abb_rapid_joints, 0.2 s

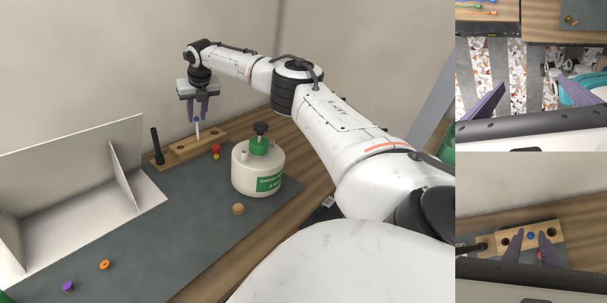R joints 97 47 -97 39 85 -69 24, 665 -568 149, 37 -21 -90, -50 -87 0, 35. L joints 19 120 26 117 -39 112 -140, 230 340 371, 0 0 -100, 0 -100 0, 128. Torso joints 378. Base. Head -51 35. Camera 125 -69 504, 51 -64 -57, -78 -62 0
T_ROB_R: MoveAbsJ [97.1,46.9,-97.1,39.4,84.9,-69.2,23.7], vmax, fine, tool0;
T_ROB_R: g_MoveTo 34.6;
T_ROB_L: MoveAbsJ [19.5,120.3,26.5,116.9,-38.7,111.9,-140.3], vmax, fine, tool0;
T_ROB_L: g_MoveTo 128.0;
Set_torso [378.0];
Set_base [0.0,0.0,0.0];
Set_head [-51.5,35.0];

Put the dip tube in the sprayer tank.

T_ROB_R: MoveAbsJ [97.1,46.9,-97.1,39.5,84.8,-69.2,23.8], vmax, fine, tool0;
T_ROB_R: g_MoveTo 32.7;
